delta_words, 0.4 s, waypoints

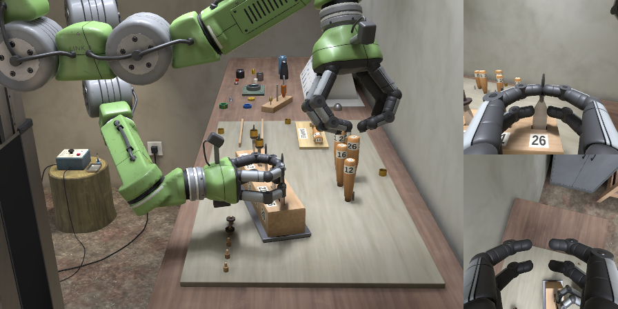R 166 264 714, 8 91 -41, -98 0 -20, 23, tips 18 -19 130, 18 19 131, -18 19 131, -18 -20 131. L 83 407 902, 98 -1 18, 18 -5 -98, 0, tips 18 10 130, 18 -5 131, -18 -17 130, -18 18 130. Base. Camera 535, -1 38 93, 100 3 0

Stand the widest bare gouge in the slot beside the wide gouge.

R close 1t500500500i500500500m500500500r500501500 L down 22 tipaway 0t500495497i500508495m500508496r500489494 B500500500
